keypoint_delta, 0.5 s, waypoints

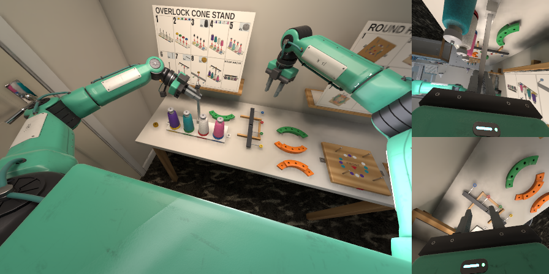R 308 396 549, -1 100 -1, 57 0 -82, 42. L -34 398 510, 84 50 -23, 26 0 96, 11. Base. Camera 586, 0 81 58, 100 0 0

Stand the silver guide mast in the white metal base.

R500500500 L500513500497500489503500511 B500500500
